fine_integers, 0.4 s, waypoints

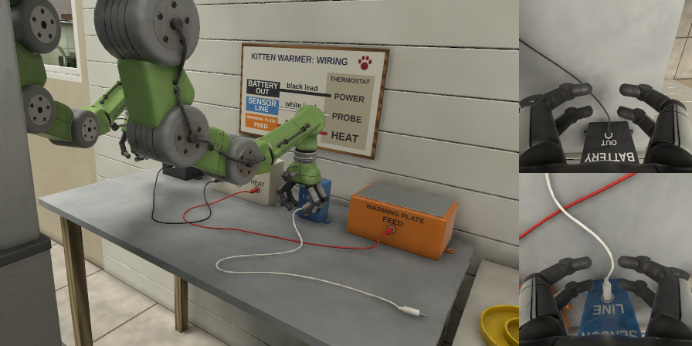R 580 -207 43, 1 0 -100, 5 100 0, 33, tips 18 -25 131, 18 24 131, -18 27 131, -18 -26 131. L 471 360 102, 1 0 -100, 7 100 0, 34, tips 18 25 130, 18 -25 131, -18 -25 131, -18 25 131. Base. Camera -308 -680 466, 78 55 -30, 58 -81 5
58043,-20722,4335,791,31262,39,3256,1842,-2461,13083,1842,2395,13088,-1842,2669,13094,-1842,-2577,13078,47148,36040,10212,1025,31315,-31,3422,1843,2517,13034,1842,-2505,13051,-1842,-2545,13057,-1842,2519,13079,0,0,0

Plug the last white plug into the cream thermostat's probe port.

54334,-21594,8309,1343,31255,-5,3395,1842,-2447,13105,1842,2503,13092,-1842,2583,13015,-1842,-2537,13026,47100,36041,10226,1025,31316,-21,3396,1843,2521,13027,1842,-2472,13106,-1842,-2602,13091,-1842,2493,13070,-36,1,-6
